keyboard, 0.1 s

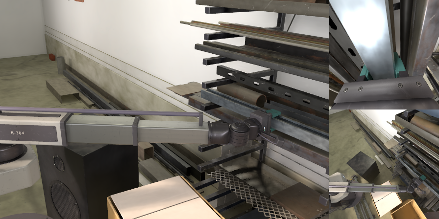R 404 467 1075, 82 -7 56, 6 100 4, 41. Camera 1256, 0 37 93, 100 -1 0

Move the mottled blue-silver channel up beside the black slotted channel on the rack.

> a17 s9 e1 x40
